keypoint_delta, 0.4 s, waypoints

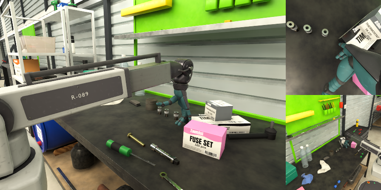R 124 282 726, -62 77 -14, 74 64 20, 93, tips 15 -37 105, 27 140 92, 4 95 123, -12 100 119, -38 121 81. Camera 344, 0 24 97, 100 0 0

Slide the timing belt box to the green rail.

R493445476507521520519505518t500514511i494459528m500495500r500491500l509494508
